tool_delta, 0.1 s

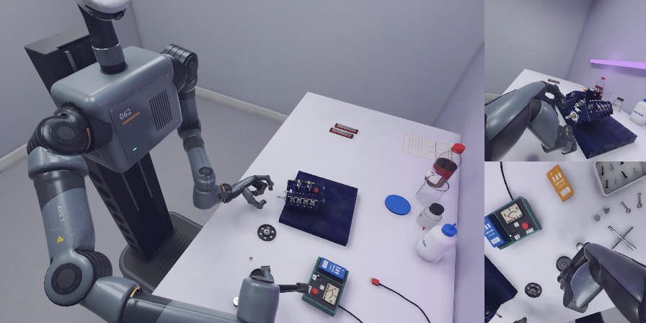R 56 729 319, 7 42 91, -5 91 -41, 0, tips 24 43 81, 23 47 124, 6 44 75, -13 40 67. L 91 768 596, 85 45 -27, -41 26 -87, 21, tips 17 -20 108, 26 -72 109, 6 -44 75, -13 -40 67. Camera 832, 0 71 71, 100 0 0

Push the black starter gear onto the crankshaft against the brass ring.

R500500500t501502500i500501500m500500500r500500500 L503510498493488513501t500500500i500501500m500500500r500500499
